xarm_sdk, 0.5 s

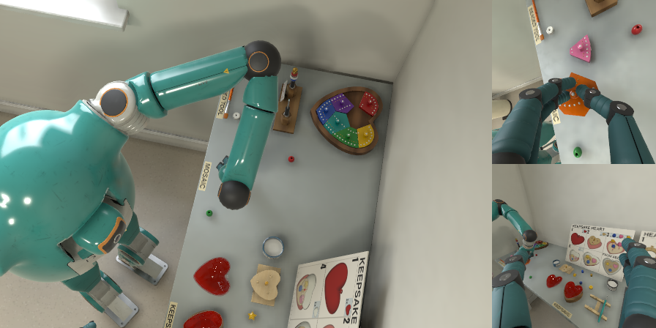R 365 -201 379, 50 86 -7, 86 -51 -1, 126, tips 0 -75 146, 12 74 147, -12 74 147. L 258 357 85, -33 47 -82, 94 10 -32, 3, tips 0 11 145, 12 -6 145, -12 -12 147. Base. Camera 601 -98 1592, -21 30 -93, 79 61 2
right.set_servo_cartesian([365.1, -201.1, 378.7, -171.9, -86.2, 51.5])
right.set_gripper_position(850)
right.move_thumb(0.0, -74.9, 145.6)
right.move_index(11.5, 73.6, 146.7)
right.move_middle(-11.5, 73.6, 146.7)
left.set_servo_cartesian([257.8, 357.4, 85.3, -158.7, -28.5, 85.8])
left.set_gripper_position(21)
left.move_thumb(0.0, 11.4, 145.3)
left.move_index(11.5, -5.7, 145.3)
left.move_middle(-11.5, -11.9, 147.2)
base.move(0.0, 0.0, 0.0)

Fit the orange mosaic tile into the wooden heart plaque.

right.set_servo_cartesian([365.0, -200.8, 378.7, -171.6, -86.1, 51.2])
left.set_servo_cartesian([314.6, 477.8, 93.1, -158.9, -28.7, 49.8])
left.set_gripper_position(3)
left.move_thumb(0.0, 5.9, 143.3)
left.move_index(11.5, -4.7, 145.3)
left.move_middle(-11.5, -4.4, 144.8)
base.move(-0.1, -0.1, 0.0)
